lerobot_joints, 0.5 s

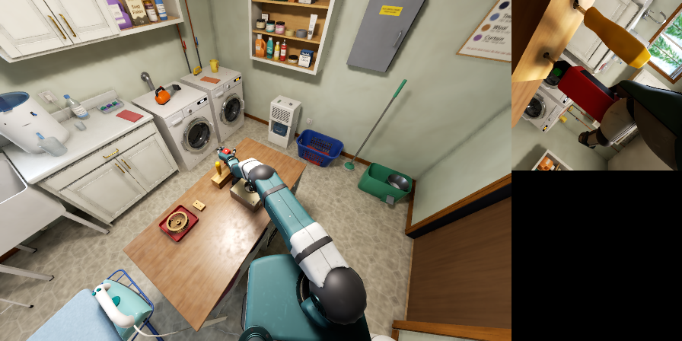R joints -31 83 55 -38 -88, 792 397 199, 98 -12 -16, 10 99 -8, 58, tips 15 10 124, 23 83 125, 6 83 125. Torso joints 869. Base. Camera 16 178 955, 63 4 -78, 6 -100 0
{"j1.pos": -30.7, "j2.pos": 82.9, "j3.pos": 55.4, "j4.pos": -38.3, "j5.pos": -88.3, "grip.pos": 60, "thumb_x.pos": 15.5, "thumb_y.pos": 10.2, "thumb_z.pos": 124.4, "index_x.pos": 23.5, "index_y.pos": 82.8, "index_z.pos": 125.4, "middle_x.pos": 6.2, "middle_y.pos": 83.5, "middle_z.pos": 125.0, "t1.pos": 868.9, "forward.pos": 0.0, "left.pos": 0.0, "turn_left.pos": 0.0}

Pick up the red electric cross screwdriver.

{"j1.pos": -30.7, "j2.pos": 83.0, "j3.pos": 55.2, "j4.pos": -38.2, "j5.pos": -88.3, "grip.pos": 0, "thumb_x.pos": 21.3, "thumb_y.pos": 57.5, "thumb_z.pos": 113.7, "index_x.pos": 21.9, "index_y.pos": 54.7, "index_z.pos": 120.6, "middle_x.pos": 4.5, "middle_y.pos": 55.5, "middle_z.pos": 118.4, "t1.pos": 868.9, "forward.pos": 0.0, "left.pos": 0.0, "turn_left.pos": 0.0}
